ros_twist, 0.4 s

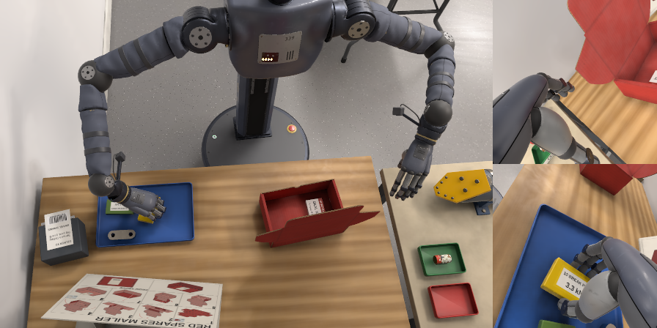R 437 -444 28, -2 -1 -100, 31 95 -1, 46, tips 15 15 124, 21 76 125, 4 76 125, -13 76 121, -27 72 109. L 504 313 202, 22 -14 -97, -83 49 -26, 96, tips 15 12 123, 21 -106 124, 4 -106 125, -13 -106 122, -28 -104 102. Base. Camera 923 -246 1383, -40 9 -91, 14 99 4

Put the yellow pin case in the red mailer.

right_twist: {linear: {x: 0.020, y: 0.049, z: 0.164}, angular: {x: 0.01, y: -0.06, z: -0.13}}
right_gripper: {position: 0.031}
right_thumb: {thumb_x: 0.000, thumb_y: 0.000, thumb_z: 0.000}
right_index: {index_x: 0.000, index_y: 0.000, index_z: 0.000}
right_middle: {middle_x: 0.000, middle_y: 0.000, middle_z: 0.000}
right_ring: {ring_x: 0.000, ring_y: 0.000, ring_z: 0.000}
right_little: {little_x: 0.000, little_y: 0.000, little_z: 0.000}
left_twist: {linear: {x: 0.000, y: 0.000, z: 0.000}, angular: {x: 0.00, y: 0.00, z: 0.00}}
left_gripper: {position: 0.096}
left_thumb: {thumb_x: 0.000, thumb_y: 0.000, thumb_z: 0.000}
left_index: {index_x: 0.000, index_y: 0.000, index_z: 0.000}
left_middle: {middle_x: 0.000, middle_y: 0.000, middle_z: 0.000}
left_ring: {ring_x: 0.000, ring_y: 0.000, ring_z: 0.000}
left_little: {little_x: 0.000, little_y: 0.000, little_z: 0.000}
cmd_vel: {linear: {x: 0.000, y: 0.000}, angular: {z: 0.000}}
